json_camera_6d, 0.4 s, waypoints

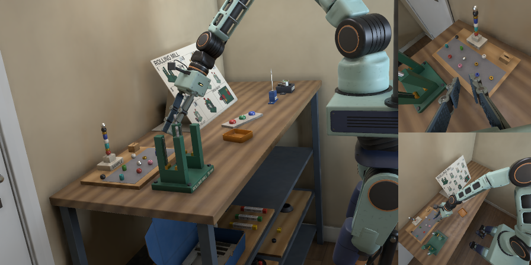R -87 -16 1401, -43 90 -6, -53 -20 82, 25. Base. Camera 516, -12 -94 -31
{"arm": {"position": [-0.087, -0.016, 1.401], "rotation": [-0.726, -0.389, -0.567, -0.533, -0.202, 0.821], "gripper": 0.025}, "base": [0.000, 0.000, 0.000]}

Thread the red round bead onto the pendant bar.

{"arm": {"position": [-0.164, 0.058, 1.325], "rotation": [-0.661, -0.355, -0.661, -0.654, -0.160, 0.740], "gripper": 0.025}, "base": [0.000, 0.000, 0.000]}
